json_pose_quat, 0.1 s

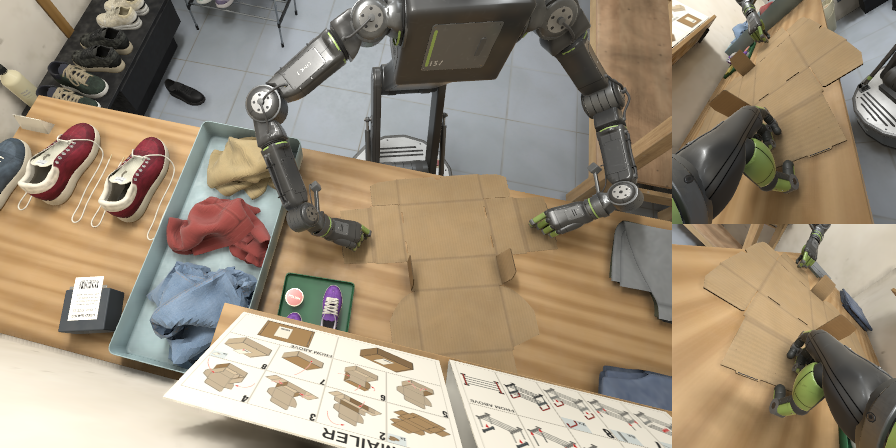R 455 -282 -1, 3 11 -99, 13 98 11, 28, tips 16 17 107, 16 76 107, 6 44 74, -10 41 66, -21 39 60. L 448 295 -1, 1 -10 -100, -15 98 -10, 28, tips 16 -17 107, 16 -76 107, 6 -43 75, -10 -40 66, -22 -39 60. Base. Camera 802 -332 1078, -34 1 -94, 6 100 -1
{"right": {"position": [0.455, -0.282, -0.001], "rotation": [0.009, 0.066, 0.996, 0.057], "gripper": 0.028, "thumb": [0.016, 0.017, 0.107], "index": [0.016, 0.076, 0.107], "middle": [0.006, 0.044, 0.074], "ring": [-0.010, 0.041, 0.066], "little": [-0.021, 0.039, 0.060]}, "left": {"position": [0.448, 0.295, -0.001], "rotation": [0.003, -0.074, 0.996, -0.048], "gripper": 0.028, "thumb": [0.016, -0.017, 0.107], "index": [0.016, -0.076, 0.107], "middle": [0.006, -0.043, 0.075], "ring": [-0.010, -0.040, 0.066], "little": [-0.022, -0.039, 0.060]}, "base": [0.000, 0.000, 0.000]}

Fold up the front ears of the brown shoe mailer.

{"right": {"position": [0.455, -0.281, 0.001], "rotation": [0.008, 0.066, 0.996, 0.058]}, "left": {"position": [0.448, 0.293, 0.000], "rotation": [0.002, -0.074, 0.996, -0.051], "gripper": 0.027, "thumb": [0.016, -0.018, 0.106], "little": [-0.021, -0.039, 0.060]}, "base": [0.000, 0.000, -0.001]}
